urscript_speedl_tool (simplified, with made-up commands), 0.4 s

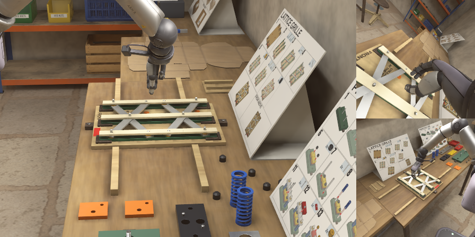R -65 531 1425, -10 99 0, -2 0 100, 25, tips 13 21 104, 20 57 105, 5 58 105, -8 34 55. Base. Camera 628, 0 40 92, 100 -1 0

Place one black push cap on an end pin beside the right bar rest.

speedl(in_tool([0.001, 0.004, 0.000, 0.00, 0.00, 0.00]), a=5)
rq_move(172)
set_thumb([-0.002, -0.011, 0.002])
set_index([0.000, 0.010, 0.002])
set_middle([0.000, 0.005, 0.004])
set_ring([0.000, 0.000, 0.003])
set_base([-0.017, -0.065, 0.119])
